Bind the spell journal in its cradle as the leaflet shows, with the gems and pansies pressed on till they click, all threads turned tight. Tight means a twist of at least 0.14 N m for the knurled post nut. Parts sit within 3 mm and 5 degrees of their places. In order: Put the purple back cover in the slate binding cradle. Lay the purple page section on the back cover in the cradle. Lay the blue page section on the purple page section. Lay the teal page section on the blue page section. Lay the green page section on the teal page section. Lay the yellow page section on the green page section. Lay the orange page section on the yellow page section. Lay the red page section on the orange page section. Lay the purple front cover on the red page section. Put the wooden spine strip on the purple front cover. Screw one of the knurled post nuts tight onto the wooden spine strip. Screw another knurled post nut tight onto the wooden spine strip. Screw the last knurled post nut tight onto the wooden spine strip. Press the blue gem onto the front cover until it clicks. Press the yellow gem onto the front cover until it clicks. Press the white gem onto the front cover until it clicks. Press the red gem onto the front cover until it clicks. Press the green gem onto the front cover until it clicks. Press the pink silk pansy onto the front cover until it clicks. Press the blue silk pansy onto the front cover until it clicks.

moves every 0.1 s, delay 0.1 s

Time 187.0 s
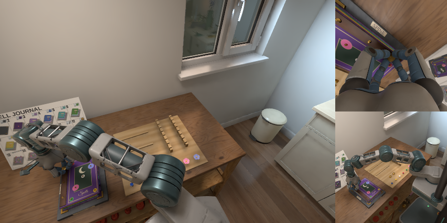C543 R373678343501600500470500595017t500483656i517500657m500519657r481500656e439592322

hold
Rr502500500
R500499500i498500499
R500498500t500497500i501500499m500503500r500500499
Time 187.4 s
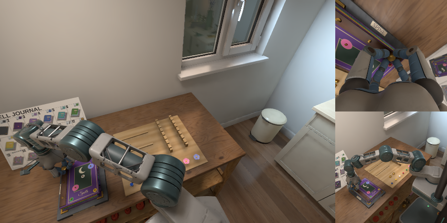C543 R373678343501600500471500596021t500481656i520500657m500521657r480500656e439592322

Rr499500500
R500498500
hold
hold
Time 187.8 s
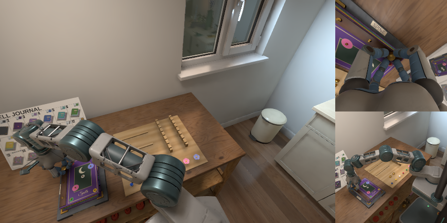C543 R373677343501600500471500596026t500478656i521500656m500523657r479500656e439592322

Rt500499501i503500501r498500501
Rt500498501m500501501r497500501
Rt500498501i504500501
Rt500498500r498500501
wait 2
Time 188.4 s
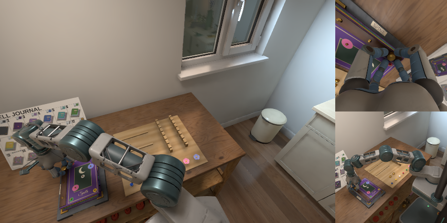C543 R373677343501600500471500596030t500476657i525500657m500525658r476500657e439592322

Rr499500500
R501493500500497501500t500498500i502500500m500502500r498500500
R502481500500491501500
R514477502500484500500
R534485503500477499500r499500500
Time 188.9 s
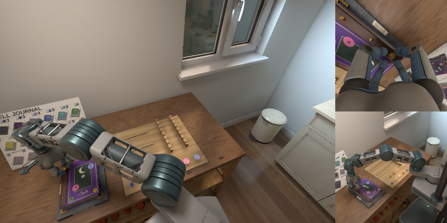C543 R374674343500600500466500594033t500474657i526500657m500526658r474500657e440590322

R551493505500473499500e541466512
R559497506499471500500
R561499506499471500500
R562500505499471499500
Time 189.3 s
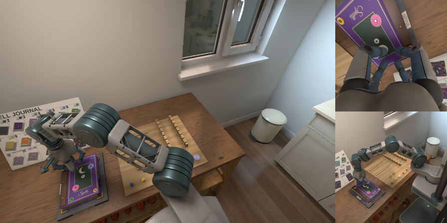C543 R394670345499600501430499572034t500474657i527500657m500527658r473500657e460574327

R562499505499471499500
R562499505499471499500
R562500506500471499500
R562500505500471499500
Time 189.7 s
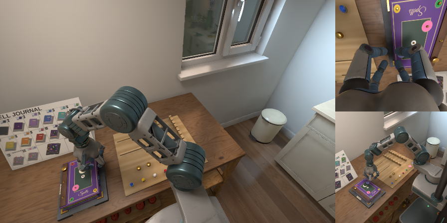C543 R420670347499600500407499537034t500474657i527500657m500527658r473500657e480563329

R561500505499471499500
R560501506499471499500
R554506505500471499500
R545513504500471499500
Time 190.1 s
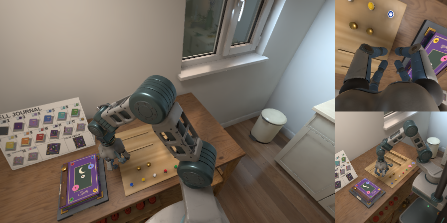C543 R442670349499600500400499501034t500474657i527500657m500527658r473500657e494558330

R534520503500471498500
R525524503500471499500
R518523502500472499500
R514519501500475500500
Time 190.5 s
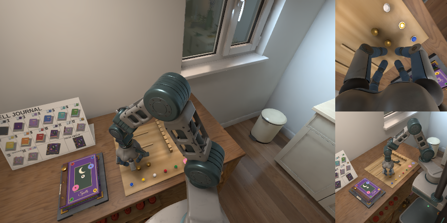C543 R459679351500600500411500455034t500473657i527500657m500527658r473500657e501559332

R509514501500480500500
R506509500500486500500
R504504500500492500500
hold
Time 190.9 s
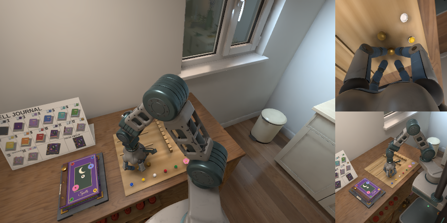C543 R462684351500600500425500434034t500473657i527500657m500527658r473500657e500560333

R500500500
hold
hold
hold
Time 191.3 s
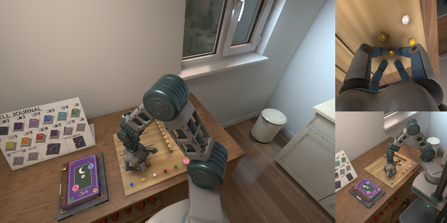C543 R462684351500600500426500433034t500473657i527500657m500527658r473500657e500560333

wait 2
R500509500
R500517500
R500518500
R500512500
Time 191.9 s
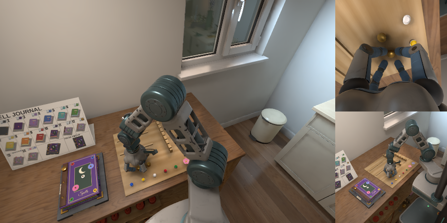C543 R462688351500600500426500433034t500473657i527500657m500527658r473500657e498562334

R500506500
hold
hold
Rt500504500i496500500m500495500r505500500
hold
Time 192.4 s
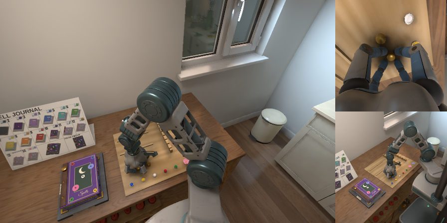C543 R462691351500600500426500433034t500473657i527500657m500526657r474500657e496564335

Rt500504500i496500500m500495500r505500500
Rt500505500i496500500m500494500r505500500
Ri496500500m500494499r505500500
Rt500505500i496500500m500493499r505500500
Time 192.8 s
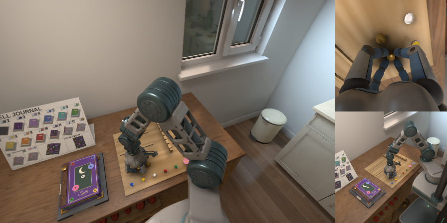C543 R462691351500600500426500433025t500478657i522500657m500523658r479500657e496564335

Rt500505500i496500500m500493499r505500500
Rt500501500i499500500m500498499r502500499
Rt500503498i495500497m500494497r506500497
Rt500505497i492500496m500491495r508500495
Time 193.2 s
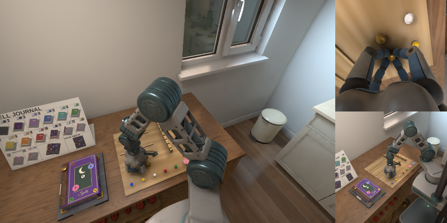C543 R462691351500600500426500433019t500481658i520500658m500520658r482500658e496564335

Rr508500496
Rt500504498
hold
Rm500493497
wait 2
R500498500
R499493499500499500500
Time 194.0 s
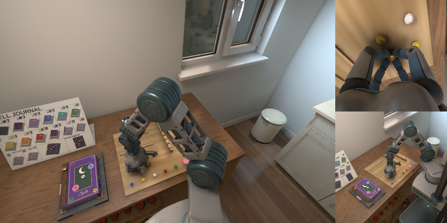C543 R462691351500600500426500433018t500482657i519500657m500519657r483500657e496564335

R495481497500493500500
R490469494500486500500
R485464492500477500500
R482466491500471500500
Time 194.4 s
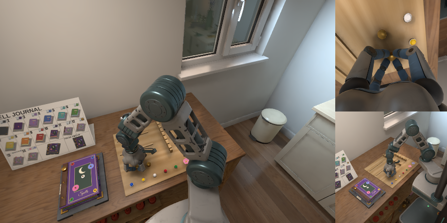C543 R460684350500600500433500426018t500482657i519500657m500519657r483500657e499560332

R474475487500468500500
R465483482500467500500
R456492477500467499500e477507491
R451497474500467500500
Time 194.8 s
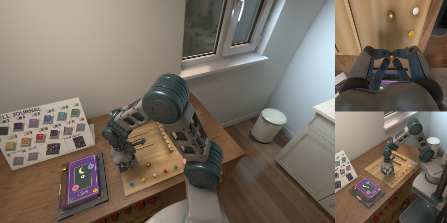C543 R450673345500600500471500404018t500482657i519500657m500519657r483500657e499557328

R449499473500467500500
R448499472500467500500
R448500472500467500500
R449500473500467501500
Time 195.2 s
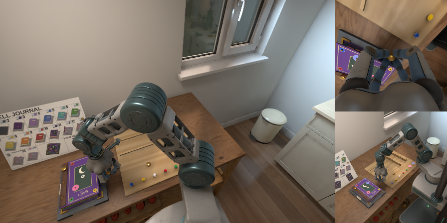C543 R429671334501600500518500402018t500482657i519500657m500519657r483500657e485562324

R449499473500467501500
R449499472500467501500
R448499472500467501500
R449500473500468501500
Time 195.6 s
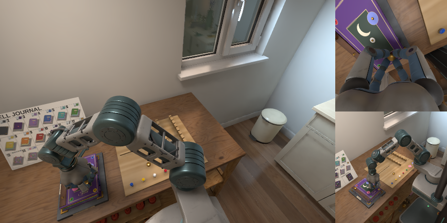C543 R405671321500600500566500425018t500482657i519500657m500519657r483500657e465570316

R454501476500471501500
R463504480500475501500
R478506489500481501500
R492507496500487501500
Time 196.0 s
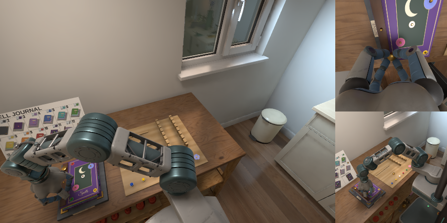C543 R389672312500600500589500454018t500482657i519500657m500519657r483500657e455576312

R500505500
R501502500500498501500
R500500500
hold
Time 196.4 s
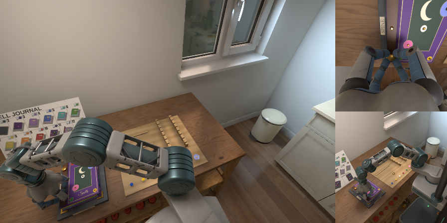C543 R387674311500600500594500465018t500482657i519500657m500519657r483500657e452578311

hold
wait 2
R500503500
R500506500
R500507500
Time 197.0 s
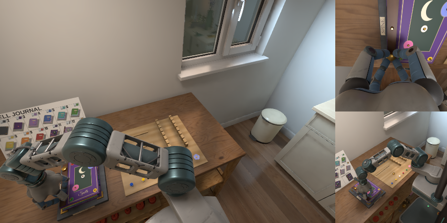C543 R387675311499600500594500465018t500482657i519500657m500519657r483500657e452578311

R500506500
hold
R500501500500504500500
R501501501500525500500
